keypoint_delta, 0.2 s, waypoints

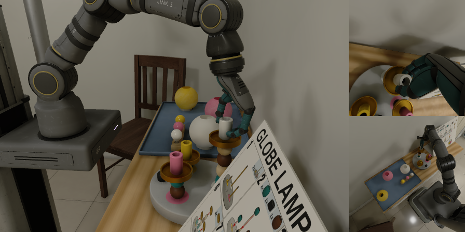R 105 223 494, -29 90 31, 63 43 -65, 25, tips 13 20 104, 17 58 105, 2 57 105. Base. Camera 410, -1 38 93, 100 3 0

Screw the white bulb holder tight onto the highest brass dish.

R474501486573504526527492531t502523492i499484495m501491497 B500500500
